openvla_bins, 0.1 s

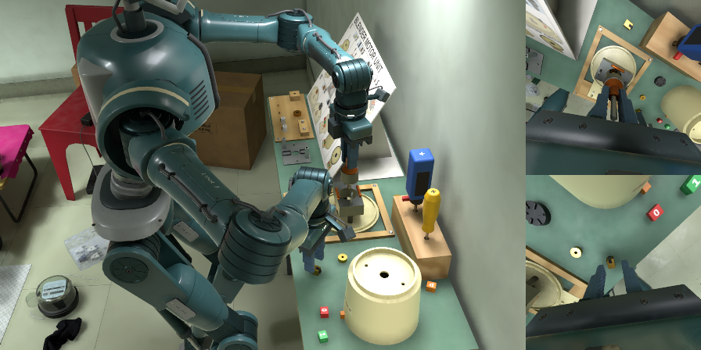R 107 178 1181, 7 78 63, -54 56 -63, 30. L 189 -33 1240, 7 77 63, 33 58 -75, 17. Base. Camera 1734, -7 -77 -63

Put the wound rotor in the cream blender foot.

128 128 128 128 128 128 69 128 131 130 128 128 128 0 128 128 128
